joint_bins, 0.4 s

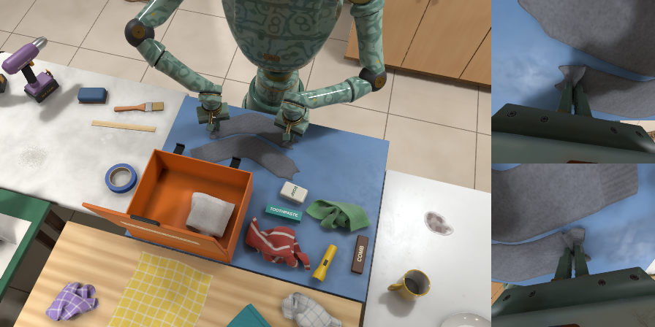R joints 71 35 -113 103 80 -72 75, 356 -161 15, -1 0 -100, 42 -91 0, 7. L joints 24 25 -56 105 70 -118 82, 331 116 14, 0 0 -100, -25 -97 0, 7. Torso joints 409. Base. Camera 1177 200 1368, -46 -14 -88, -25 97 -2

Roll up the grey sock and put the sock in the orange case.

128 127 128 129 127 127 131 20 128 127 127 128 128 127 130 19 128 128 128 128
